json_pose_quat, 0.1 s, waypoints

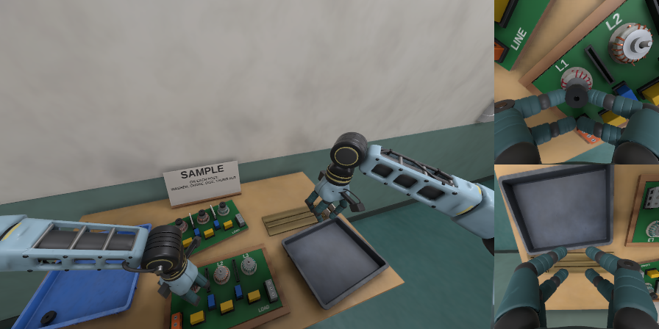R 414 -305 176, 0 0 -100, -10 100 0, 24, tips 19 -20 131, 19 20 131, -19 20 131, -19 -21 131. L 338 116 40, 1 0 -100, -54 -84 0, 19, tips 19 17 109, 19 -18 109, -19 -8 104, -19 8 104. Base. Camera 138 -17 589, 80 -15 -58, -19 -98 0
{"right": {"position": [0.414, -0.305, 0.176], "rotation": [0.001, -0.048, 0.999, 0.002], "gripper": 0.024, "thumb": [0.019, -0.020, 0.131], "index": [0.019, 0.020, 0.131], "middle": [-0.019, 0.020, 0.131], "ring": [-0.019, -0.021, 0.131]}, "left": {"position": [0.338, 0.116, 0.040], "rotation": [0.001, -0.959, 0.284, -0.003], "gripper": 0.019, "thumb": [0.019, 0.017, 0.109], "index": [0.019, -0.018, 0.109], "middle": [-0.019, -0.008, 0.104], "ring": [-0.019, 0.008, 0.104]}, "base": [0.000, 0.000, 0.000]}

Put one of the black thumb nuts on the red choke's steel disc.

{"right": {"position": [0.415, -0.305, 0.176], "rotation": [0.001, -0.048, 0.999, 0.001], "index": [0.019, 0.021, 0.131]}, "left": {"position": [0.351, 0.124, 0.039], "rotation": [-0.001, -0.755, 0.655, -0.002], "gripper": 0.005, "thumb": [0.019, 0.012, 0.106], "index": [0.019, -0.009, 0.103], "ring": [-0.019, 0.008, 0.105]}}
